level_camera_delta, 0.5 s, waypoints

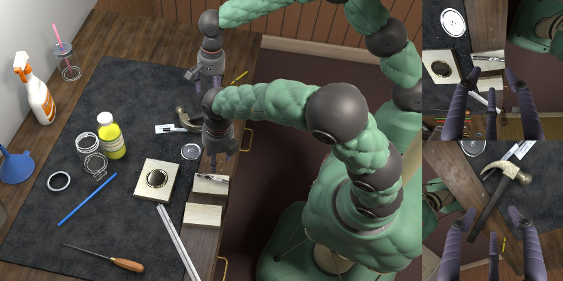R 3 989 910, -1 99 -13, -98 1 18, 66. L 21 980 638, 0 100 0, 97 0 24, 52. Camera 1114, 0 81 58, 100 0 0

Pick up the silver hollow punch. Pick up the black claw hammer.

R500545500 L500544501
